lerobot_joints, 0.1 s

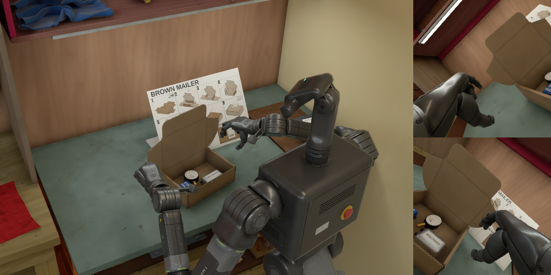R joints 45 43 -51 129 19 -75 52, 475 -121 1002, 37 8 -92, 89 23 38, 57, tips 15 11 125, 24 83 126, 6 83 126, -10 40 66, -22 39 59. L joints -1 31 4 134 25 -53 9, 460 254 1006, 62 -8 -78, -76 20 -62, 49, tips 15 -3 125, 15 -91 125, 7 -44 74, -10 -40 65, -21 -39 59. Torso joints 326. Base. Camera -618 865 2097, 63 -50 -59, -60 -80 3
{"right_j1.pos": 45.4, "right_j2.pos": 43.4, "right_j3.pos": -51.2, "right_j4.pos": 129.3, "right_j5.pos": 18.8, "right_j6.pos": -75.2, "right_j7.pos": 52.3, "right_grip.pos": 60, "right_thumb_x.pos": 15.0, "right_thumb_y.pos": 10.7, "right_thumb_z.pos": 124.5, "right_index_x.pos": 24.0, "right_index_y.pos": 83.2, "right_index_z.pos": 125.6, "right_middle_x.pos": 6.4, "right_middle_y.pos": 83.1, "right_middle_z.pos": 125.9, "right_ring_x.pos": -10.1, "right_ring_y.pos": 40.2, "right_ring_z.pos": 65.8, "right_little_x.pos": -21.7, "right_little_y.pos": 39.0, "right_little_z.pos": 59.2, "left_j1.pos": -0.7, "left_j2.pos": 31.0, "left_j3.pos": 3.9, "left_j4.pos": 134.1, "left_j5.pos": 25.2, "left_j6.pos": -52.5, "left_j7.pos": 8.6, "left_grip.pos": 51, "left_thumb_x.pos": 14.8, "left_thumb_y.pos": -3.1, "left_thumb_z.pos": 124.7, "left_index_x.pos": 15.0, "left_index_y.pos": -90.5, "left_index_z.pos": 125.4, "left_middle_x.pos": 6.7, "left_middle_y.pos": -43.5, "left_middle_z.pos": 73.7, "left_ring_x.pos": -9.6, "left_ring_y.pos": -40.2, "left_ring_z.pos": 65.5, "left_little_x.pos": -21.5, "left_little_y.pos": -39.0, "left_little_z.pos": 59.5, "t1.pos": 326.5, "forward.pos": 0.0, "left.pos": 0.0, "turn_left.pos": 0.0}

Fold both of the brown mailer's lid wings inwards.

{"right_j1.pos": 35.0, "right_j2.pos": 58.2, "right_j3.pos": -45.3, "right_j4.pos": 130.4, "right_j5.pos": 14.2, "right_j6.pos": -51.9, "right_j7.pos": 53.2, "right_grip.pos": 60, "right_thumb_x.pos": 14.9, "right_thumb_y.pos": 10.8, "right_thumb_z.pos": 124.6, "right_index_x.pos": 24.0, "right_index_y.pos": 82.6, "right_index_z.pos": 125.5, "right_middle_x.pos": 6.4, "right_middle_y.pos": 82.5, "right_middle_z.pos": 125.8, "right_ring_x.pos": -10.2, "right_ring_y.pos": 40.1, "right_ring_z.pos": 65.5, "right_little_x.pos": -21.3, "right_little_y.pos": 38.2, "right_little_z.pos": 59.0, "left_j1.pos": -0.8, "left_j2.pos": 30.9, "left_j3.pos": 3.9, "left_j4.pos": 134.0, "left_j5.pos": 25.1, "left_j6.pos": -52.4, "left_j7.pos": 8.5, "left_grip.pos": 51, "left_thumb_x.pos": 14.8, "left_thumb_y.pos": -3.2, "left_thumb_z.pos": 124.7, "left_index_x.pos": 15.3, "left_index_y.pos": -91.1, "left_index_z.pos": 125.3, "left_middle_x.pos": 6.6, "left_middle_y.pos": -43.8, "left_middle_z.pos": 73.1, "left_ring_x.pos": -9.6, "left_ring_y.pos": -40.2, "left_ring_z.pos": 65.1, "left_little_x.pos": -21.3, "left_little_y.pos": -39.0, "left_little_z.pos": 59.5, "t1.pos": 327.1, "forward.pos": 0.0, "left.pos": -0.1, "turn_left.pos": 0.0}
